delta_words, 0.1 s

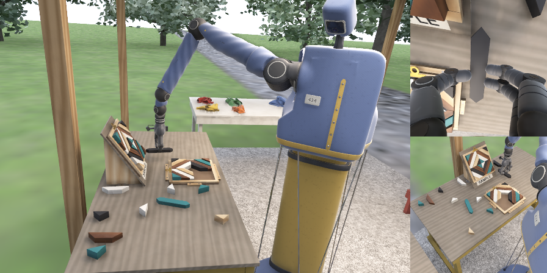R -244 742 1692, 0 100 0, -24 -1 97, 25, tips 0 -26 159, 15 22 160, -15 22 160. Base. Camera 1659, 2 35 94, 100 -6 0

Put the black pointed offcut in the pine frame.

R right 59 up 1 near 23 ccw 7 close 15t500506497i500495498m500495498 B500500500
